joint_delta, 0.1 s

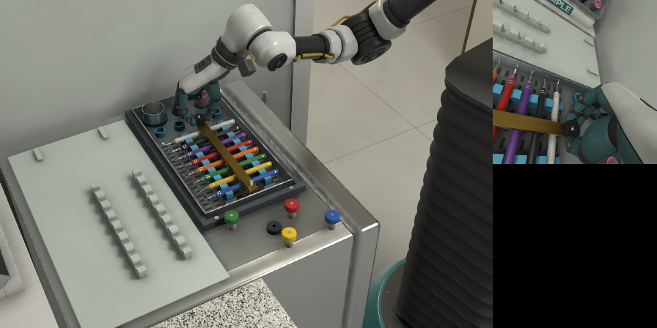R joints 16 35 100 14 -80 34, 507 -459 47, 3 -1 -100, 86 -50 3, 16, tips 11 30 123, 24 61 125, 6 62 125, -10 40 63, -21 39 57. Torso joints 344. Base. Camera 1115 471 901, -46 -59 -67, -78 63 -1

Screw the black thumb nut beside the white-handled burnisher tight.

R550417456328419622484t508529489i498486495m500485493r500500497l501500499 B500500500
